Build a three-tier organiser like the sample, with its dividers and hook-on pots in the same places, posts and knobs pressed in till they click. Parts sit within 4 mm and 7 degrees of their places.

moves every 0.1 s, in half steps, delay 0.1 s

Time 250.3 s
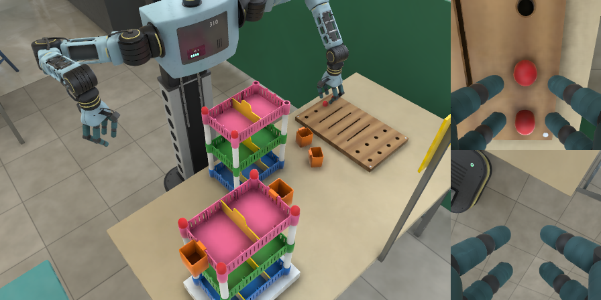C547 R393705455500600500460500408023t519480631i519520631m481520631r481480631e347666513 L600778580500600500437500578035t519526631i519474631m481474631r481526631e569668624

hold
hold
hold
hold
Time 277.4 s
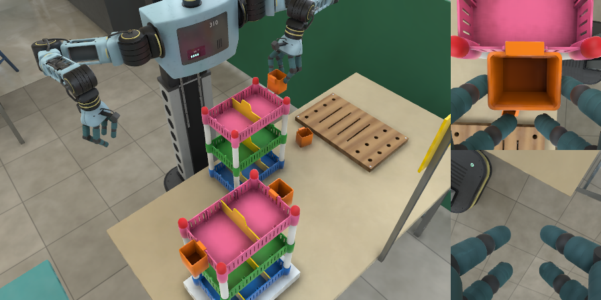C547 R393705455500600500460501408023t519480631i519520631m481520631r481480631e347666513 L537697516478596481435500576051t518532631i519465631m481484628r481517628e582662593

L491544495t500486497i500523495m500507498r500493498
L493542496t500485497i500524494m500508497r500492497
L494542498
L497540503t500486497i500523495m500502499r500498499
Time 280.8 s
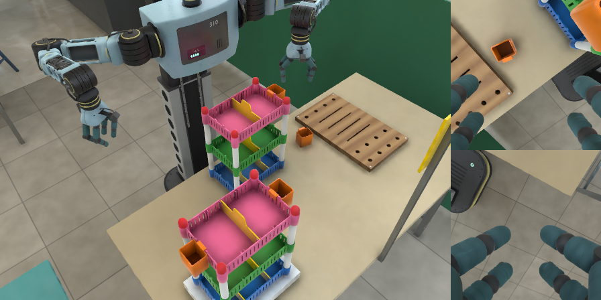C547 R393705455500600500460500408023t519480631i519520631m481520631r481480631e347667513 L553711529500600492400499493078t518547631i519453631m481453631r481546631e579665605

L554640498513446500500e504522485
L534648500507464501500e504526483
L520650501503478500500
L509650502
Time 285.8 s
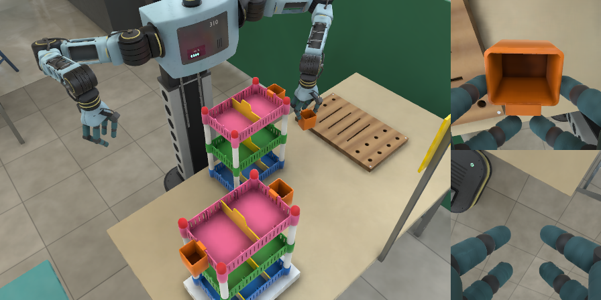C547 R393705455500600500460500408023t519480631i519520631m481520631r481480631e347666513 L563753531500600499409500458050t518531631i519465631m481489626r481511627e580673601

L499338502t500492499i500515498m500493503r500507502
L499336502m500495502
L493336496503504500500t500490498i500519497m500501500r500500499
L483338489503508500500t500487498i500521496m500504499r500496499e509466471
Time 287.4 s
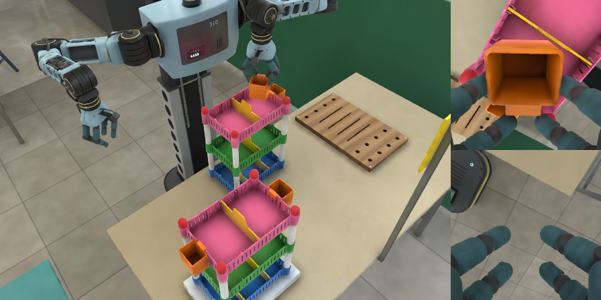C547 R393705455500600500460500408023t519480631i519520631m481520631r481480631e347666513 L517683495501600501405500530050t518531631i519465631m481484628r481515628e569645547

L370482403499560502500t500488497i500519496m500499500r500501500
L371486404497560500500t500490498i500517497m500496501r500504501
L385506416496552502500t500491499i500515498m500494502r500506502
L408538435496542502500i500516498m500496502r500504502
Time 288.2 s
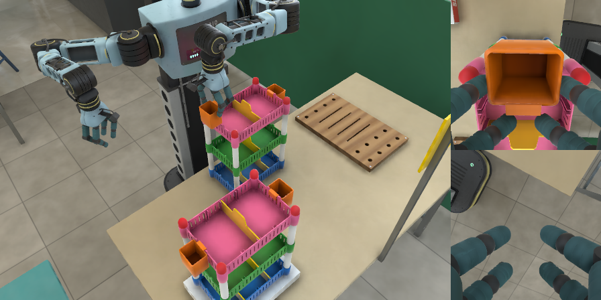C547 R393705455500600500460501408023t519480631i519520631m481520631r481480631e347666513 L482688469500600501435500576050t518531631i519465631m481485628r481515628e536646521

Lt500490498i500518497m500499500r500501500
Lt500491498i500515497m500496501r500504501
Lt500492499i500514498m500495502r500505502
Li500515498m500496501r500504501
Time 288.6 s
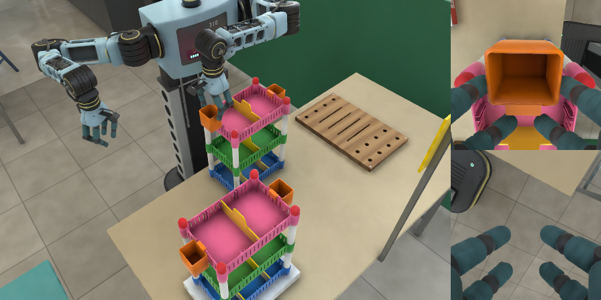C547 R393705455500600500460501408023t519480631i519520631m481520631r481480631e347667513 L481691468500600501435499576050t518532631i519465631m481485628r481515628e536647521

L502500504t500489498i500519496m500501499r500499499
L502502504t500488497i500520496m500504498r500496498
L500514506499500502500t500487497i500522495m500506498r500494498
L501528508497498503500t500486497i500523495
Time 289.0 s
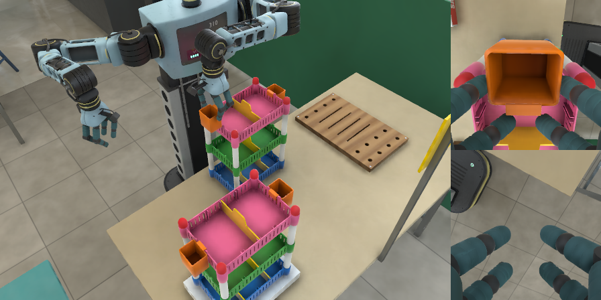C547 R393705455500600500460501408023t519480631i519520631m481520631r481480631e347667513 L482691468500600501435499576050t518532631i519465631m481484628r481516628e536647521

L501538508i500522495
L502542507t500487498i500521496m500501500r500499500
L505542507t500489498i500519497m500498501r500502501
L508542509t500490498i500517497m500496501r500504501
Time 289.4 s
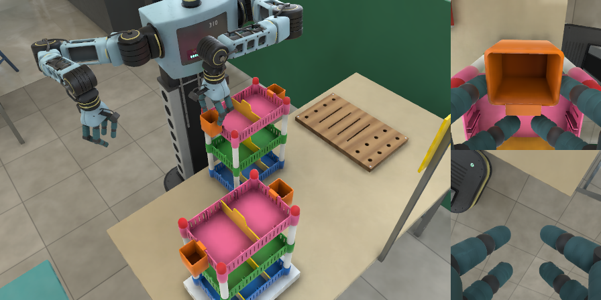C547 R393705455500600500460501408023t519480631i519520631m481520631r481480631e347667513 L482698469499600500434499575050t518531631i519465631m481487627r481512627e539650521

L508542509t500491499i500516498m500495502r500505502
L506542508i500515498
L505540507t500489498i500519497m500499500r500501500
L502536504t500488498i500520496m500503499r500497499
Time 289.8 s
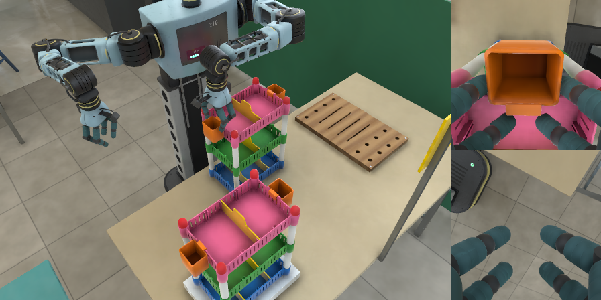C547 R393705455500600500460501408023t519480631i519520631m481520631r481480631e347667513 L483705470498600500434499575051t518532631i519465631m481483629r481517629e541654521

L502524504
hold
L500502503i500519497m500501500r500499500
Lt500489498i500518497m500499500r500502500
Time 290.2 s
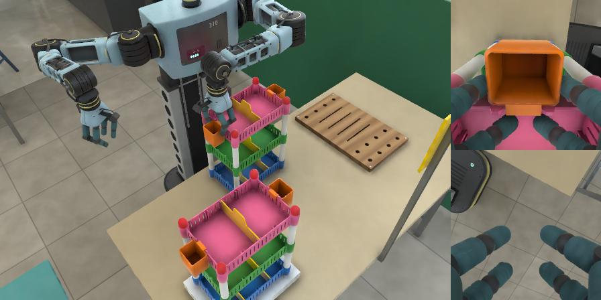C547 R393705455500600500460501408023t519480631i519520631m481520631r481480631e347667513 L483709470498600500434499575050t518532631i519465631m481486628r481514628e542656521

Lt500490499i500516498m500497501r500503501
Lt500491499i500515498m500496501r500504501
Lr500502501
Lt500490498i500517497m500499500
L502500504t500489498i500518497m500501500r500499500
Lm500502499r500498499
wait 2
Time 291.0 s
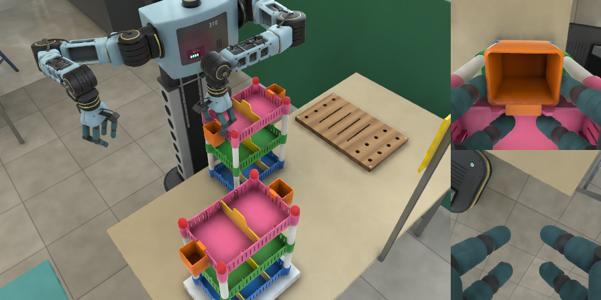C547 R393705455500600500460501408023t519480631i519520631m481520631r481480631e347667513 L483709470498600500434499575050t518532631i519465631m481484628r481516628e542656521

Lt500495499i500509499
L502498504t500501500i500499500m500499501r500501501
Lt500502500i500498500m500497501r500503501
Lt500504500i500496500m500495501r500505501
Lt500510500i500490500m500482502r500518502
Lt500517500i500483500m500472502r500528502
Lt500511500i500489500m500475502r500525502
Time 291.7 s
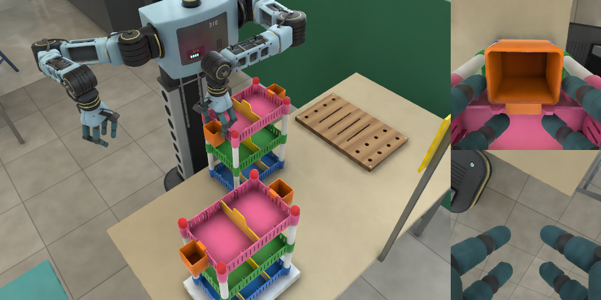C547 R393705455500600500460501408023t519480631i519520631m481520631r481480631e347667513 L483709470498600500434499575066t518540631i519457632m481474630r481526630e542656521

Li500497499r500516500
hold
Lm500497500
Li500501500r500502500
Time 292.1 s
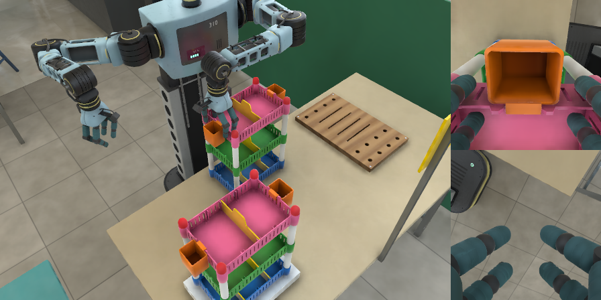C547 R393705455500600500460501408023t519480631i519520631m481520631r481480631e347667513 L483709470498600500434499575080t518548631i519451631m481453631r481547631e542656521

L500496503m500499500
L500482503
L500458503
L510424501e495460506
L525392498
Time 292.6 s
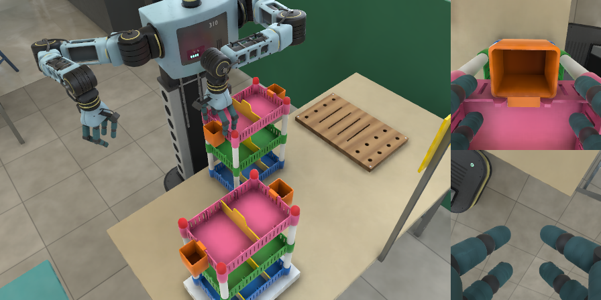C547 R393705455500600500460501408023t519480631i519520631m481520631r481480631e347667513 L483705470498600500434499576080t518548631i519452631m481453632r481548631e542655521

L552376491
L582380483
L612400476
L632422470
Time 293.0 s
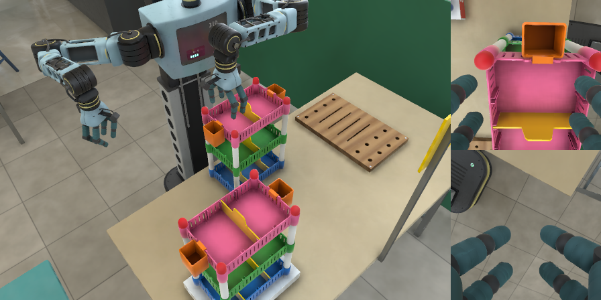C547 R393705455501600500460501408023t519480631i519520631m481520631r481480631e347667513 L492685468498600499434499576080t518548631i519452631m481453631r481548631e543647524

L635442470
L625454472
L603464480
L578474485
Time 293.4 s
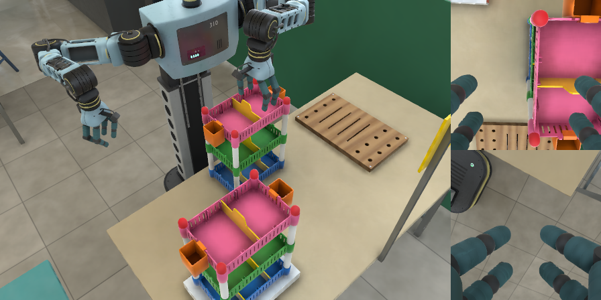C547 R393705455500600500460501408023t519480631i519520631m481520631r481480631e347667513 L515675462498600500434499576080t518548631i519452631m481453631r481548631e548644528

L552484491
Le499488504
hold
hold
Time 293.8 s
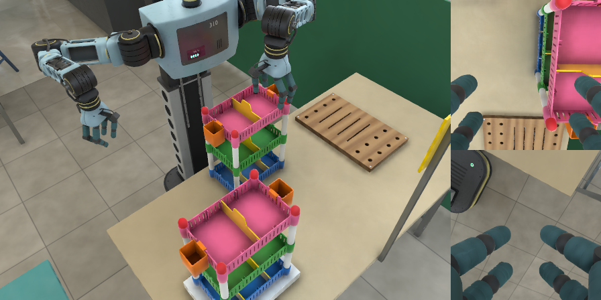C547 R393705455500600500460501408023t519480631i519520631m481520631r481480631e347667513 L523672460498600500434499576080t518548631i519452631m481453631r481548631e549642529

hold
hold
hold
hold
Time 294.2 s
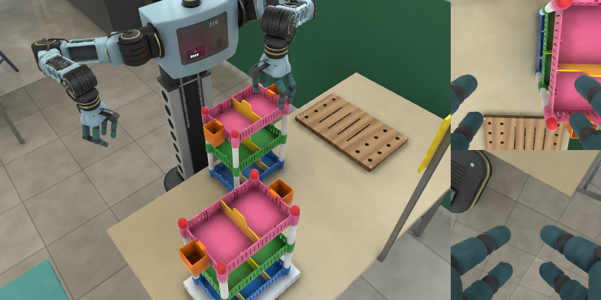C547 R393705455500600500460501408023t519480631i519520631m481520631r481480631e347666513 L523672460498600500434499575080t518548631i519452631m481453631r481548631e549641529

hold
hold
hold
hold
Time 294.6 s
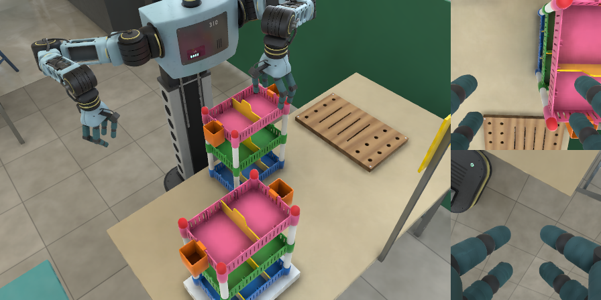C547 R393705455500600500460501408023t519480631i519520631m481520631r481480631e347666513 L523672460498600500434499575080t518548631i519452631m481453631r481548631e549641529

done
